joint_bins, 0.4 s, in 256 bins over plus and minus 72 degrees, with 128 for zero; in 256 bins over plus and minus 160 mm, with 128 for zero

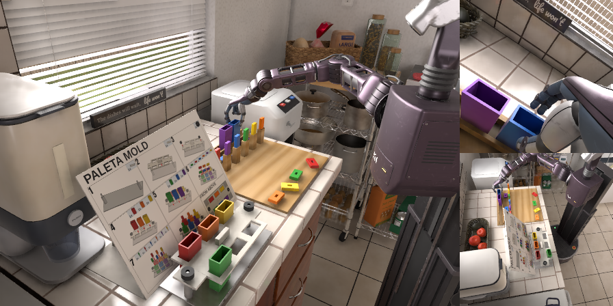R joints 110 86 -123 88 75 -42 45, 481 -504 99, 9 16 -98, 86 -51 0, 41, tips 13 13 105, 20 66 105, 5 67 105, -8 34 56, -18 33 50. Torso joints 729. Base. Camera 473 739 643, 2 -88 -48, -100 -4 3

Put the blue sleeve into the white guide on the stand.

127 128 128 128 127 130 129 130 128 128 128 128 128 128 128 128 128 128 128 128 128 128 128 128 128 128 128
